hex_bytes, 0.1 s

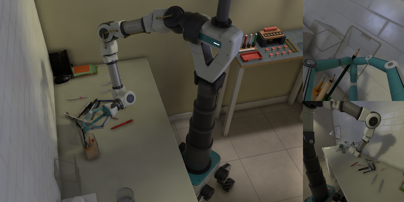R -331 1351 1104, -70 2 -71, -71 -2 70, 1, tips 0 -9 198, 5 3 199, -5 3 199. Base. Camera 1554, 0 72 69, 100 0 0

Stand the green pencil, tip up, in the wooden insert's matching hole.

7E37FE7FF800800800FFF800800800800800800800800800800800800
